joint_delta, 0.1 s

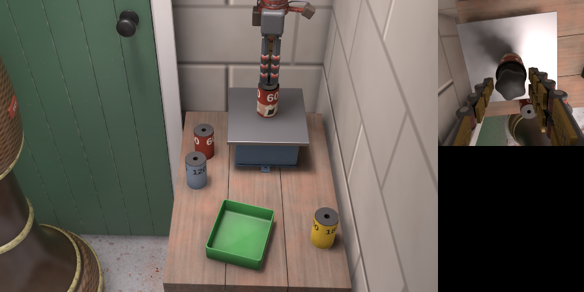R joints -2 62 14 45 0 59 -166, 843 34 266, 1 0 -100, -20 -98 0, 52. Torso joints 388. Camera 641 -971 976, 5 72 -69, 100 -8 -1

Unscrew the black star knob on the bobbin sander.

R499498499500498503747500
